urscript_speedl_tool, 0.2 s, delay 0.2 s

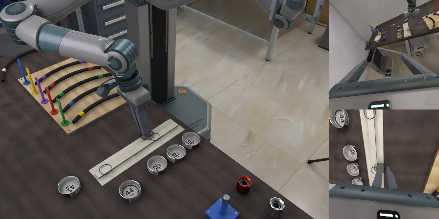R -61 670 647, 19 98 -8, -54 17 82, 12. L 421 437 932, -32 47 -82, -80 33 50, 128. Camera 687, 0 67 74, 100 0 0

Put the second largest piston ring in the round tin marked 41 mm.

speedl(in_tool([0.000, 0.000, 0.000, 0.00, 0.00, 0.00]), a=5) # right
rq_move(243) # right
speedl(in_tool([0.000, 0.000, 0.000, 0.00, 0.00, 0.00]), a=5) # left
rq_move(0) # left
